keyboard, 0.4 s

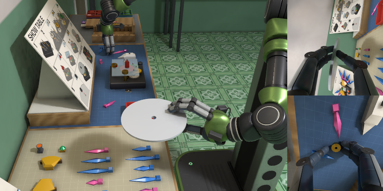R -164 606 1307, 0 100 0, 39 0 -92, 31, tips 0 -25 146, 12 24 147, -12 24 147. L 89 447 603, -91 -17 37, -16 99 7, 0, tips 0 9 144, 12 -7 146, -12 -6 146. Base. Camera 625, 1 56 83, 100 -2 0

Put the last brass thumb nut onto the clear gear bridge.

R> d1 f1 x9 thumb 0 5 0 index 0 -5 0 middle 0 -4 0
